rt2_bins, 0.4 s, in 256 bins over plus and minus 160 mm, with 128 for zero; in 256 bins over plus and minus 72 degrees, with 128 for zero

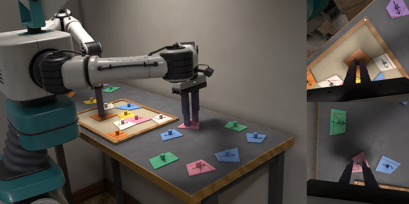R 517 -197 19, 0 0 -100, -99 -11 0, 32. L 305 119 25, 0 0 -100, 42 91 0, 12. Base. Camera -228 -1142 515, 50 80 -33, 83 -55 -8

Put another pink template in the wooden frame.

0 128 128 128 128 128 128 255 128 128 128 128 128 128 192 128 128 128
